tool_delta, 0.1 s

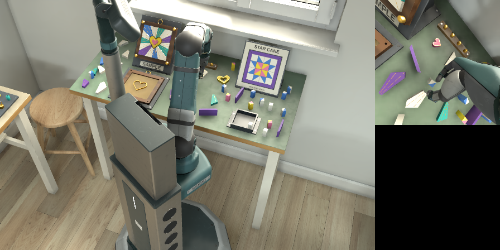R 36 1281 1387, -19 80 -57, 25 60 76, 11, tips 16 22 124, 19 57 108, 6 40 64. Base. Camera 2108, 0 75 66, 100 0 0

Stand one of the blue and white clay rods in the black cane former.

R500508513500499499501t500500500i500500500m500501501
